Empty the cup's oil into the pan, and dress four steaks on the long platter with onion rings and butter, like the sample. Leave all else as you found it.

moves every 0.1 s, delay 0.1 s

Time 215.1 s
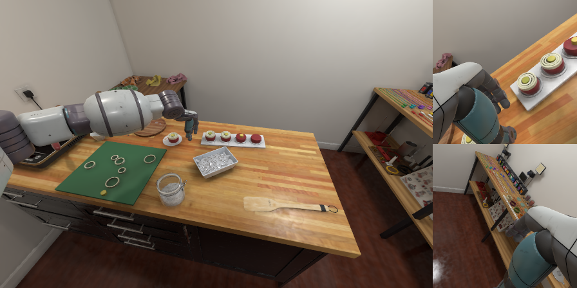C541 R659558286500600500584500554119t521486652i530630654m506630655e663551169 L465634416500600500476500403036t521470654i530414655m506414655e369564319 E512541

L441499487e465492465
L441501486499499500500e467492464
L442500487e469491464
L442501487e472490465
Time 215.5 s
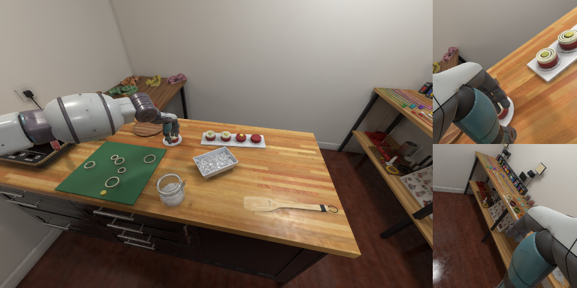C541 R659558286500600500584500554119t521486652i530630654m506630655e663551169 L441634411500600500477500403036t521470654i530414655m506414655e354561305 E512541

L442500487500499500500
L441498488
L441501486
L441501487
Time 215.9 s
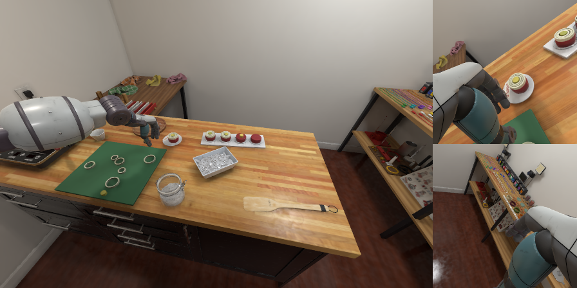C541 R659558286500600500584500554119t521486652i530630654m506630655e663551169 L418634405500600500478500402036t521470654i530414655m506414655e343557290 E512541

L442500487499499500500
L442499487
L442500487500499500500
L443504487
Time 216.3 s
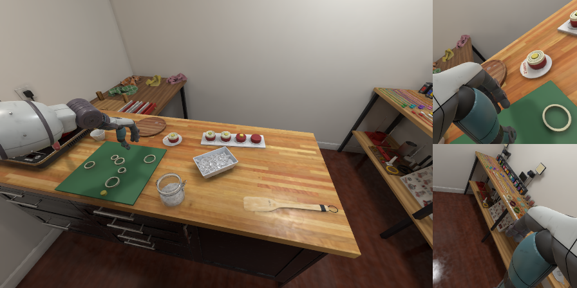C541 R659558286500600500584500554119t521486652i530630654m506630655e663551169 L394634400500600500479500402036t521470654i530414655m506414655e336554276 E512541

L447509488500499500500
L459516491
L477522495
L492520498
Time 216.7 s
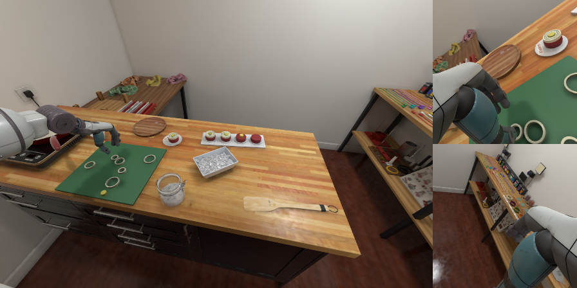C541 R659558286500600500584500554119t521486652i530630654m506630655e663551169 L373638395500600500480500402036t521470654i530414655m506414655e332551266 E512541

L500511500
L501502501
hold
hold
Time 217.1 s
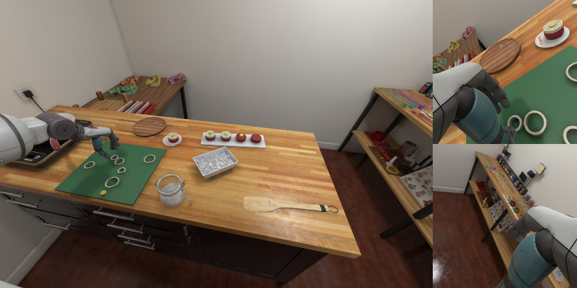C541 R659558286500600500584500554119t521486652i530630654m506630655e663551169 L371643394500600500480500402036t521470654i530414655m506414655e332552266 E512541

L499508501
L498516502
L498521502
L499518501
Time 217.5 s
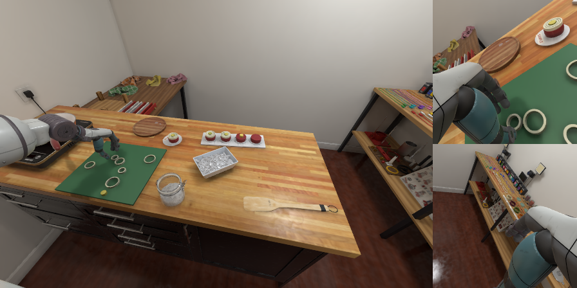C541 R659558286500600500584500554119t521486652i530630654m506630655e663551169 L370646395500600500480500402036t521470654i530414655m506414655e332553268 E512541

L500514500
L500509499
L500505500
hold
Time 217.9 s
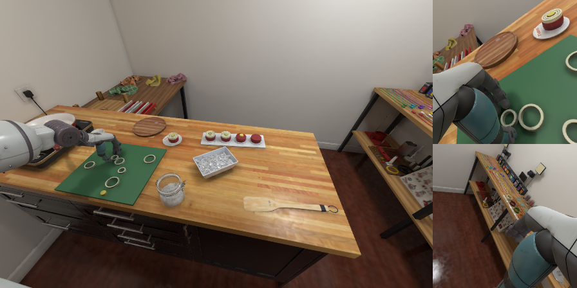C541 R659558286500600500584500554119t521486652i530630654m506630655e663551169 L370652395500600500480500402036t521470654i530414655m506414655e333554269 E512541

L500501500
hold
Lt500499499
Lt500495500i500503500m500504500
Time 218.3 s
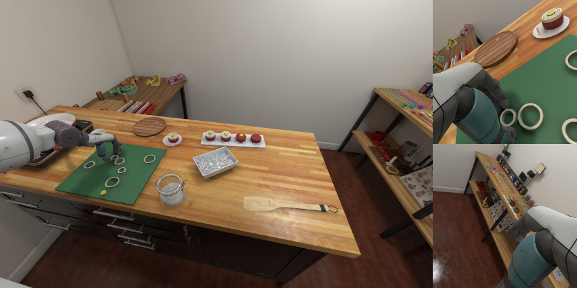C541 R659558286500600500584500554119t521486652i530630654m506630655e663551169 L370652395500600500480500402036t521470654i530414655m506414655e333554269 E512541

L500501500499500500500t500494500i500505500m500505500
Lm500505500
Lt500495500i500502500m500506500
Lt500500499i500500499m500505500
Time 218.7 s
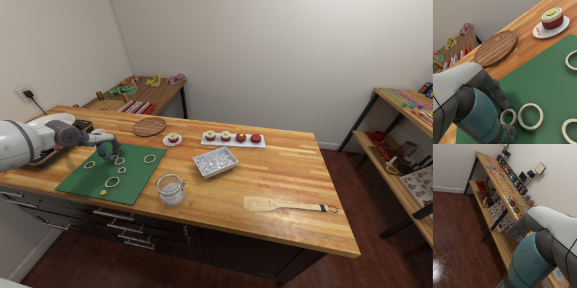C541 R659558286500600500584500554119t521486652i530630654m506630655e663551169 L370652395500600499480499402029t521466654i530417655m506419655e333554270 E512541

Lm500506500
Lm500506500
Lt501498500m500500499
Lt501494499i500501500m500499499
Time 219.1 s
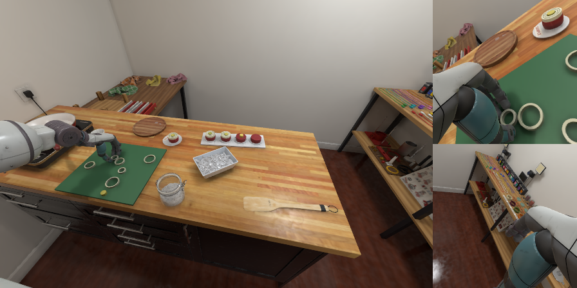C541 R659558286500600500584500554119t521486652i530630654m506630655e663551169 L370652395500600499480499402026t521467653i530416654m506425655e333554270 E512541

hold
Lt500496499
L500499500m500501500
L500489500
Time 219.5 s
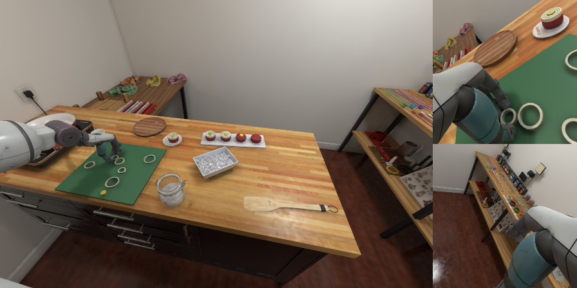C541 R659558286500600500584500554119t521486652i530630654m506630655e663551169 L370652395500600499480499402024t522465653i530416654m506424654e333554270 E512541

L502477501i500502500
L510462503
L520458505499500500500
L537466509e504496512
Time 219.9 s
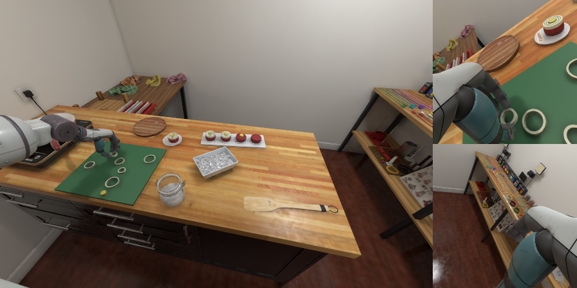C541 R659558286500600500584500554119t521486652i530630654m506630655e663551169 L372644395500600499480499402024t521464653i530416654m506424654e332553268 E512541

L550482512498501499500
L558493515497501499500
L560499516497501499500
L559501515498501500500
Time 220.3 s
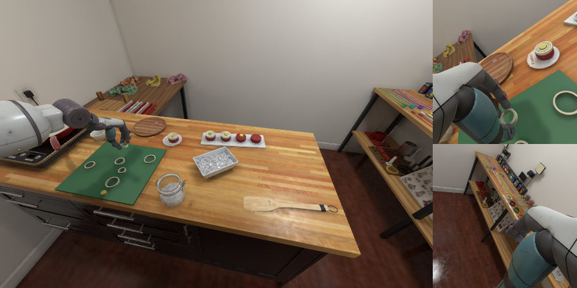C541 R659558286500600499584500554119t521486652i530630654m506630655e663551169 L392634400501600496479496402024t521464653i530416654m506424654e337554279 E512541

L558501514498501499500
L558499514
L558500514498501499500e523505537
L559500514
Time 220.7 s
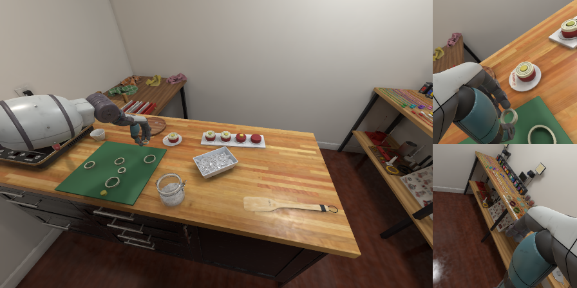C541 R659558286500600500584500554119t521486652i530630654m506630655e663551169 L413634405502600494478494403024t521464653i530416654m506424654e343557290 E512541

L558500514498501499500
L558500514498501499500
L558501514498501499500e532506536
L559500514e534505536
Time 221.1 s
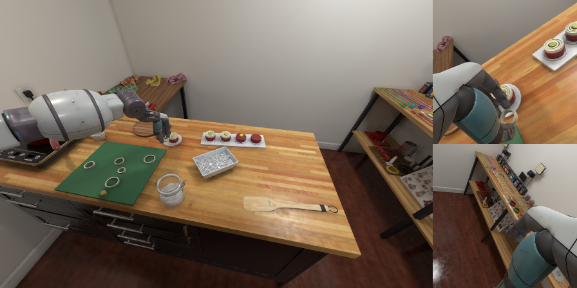C541 R659558286500600499584500554119t521486652i530630654m506630655e663551169 L436634411503600491477492403024t521464653i530416654m506424654e354559305 E512541

L558499514499500499500e536504535
L558500513498501499500e538506534
L558499514498501499500e540505532
L558501514498501499500e543505531
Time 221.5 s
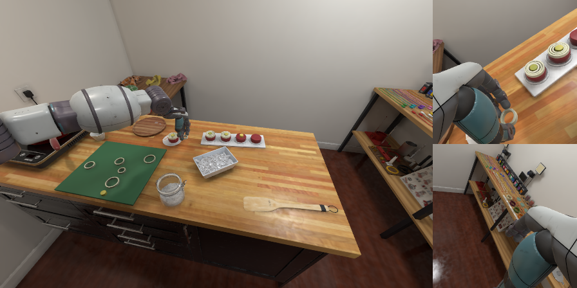C541 R659558286500600499584500554119t521486652i530630654m506630655e663551169 L460634416504599488476489404024t521464653i530416654m506424654e368561319 E512541

L558501514e544505530
L558500514499500499500e545505528
L559501513498501499500e547505526
L559498514e549503524
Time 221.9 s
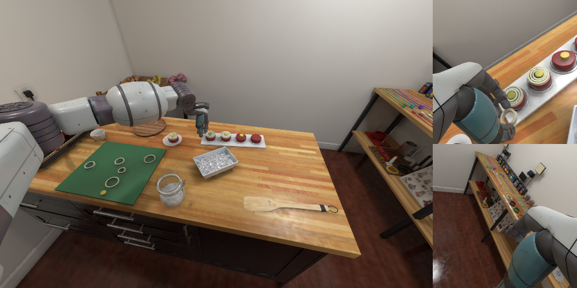C541 R659558286500600499584500554119t521486652i530630654m506630655e663551169 L484635422505599485475487404024t521464653i530416654m506424654e386564331 E512541

L559498514499501499500e551502522
L558500514499500499500e553503520
L557500514499500499500e555503517
L557500514499501499500e557503515
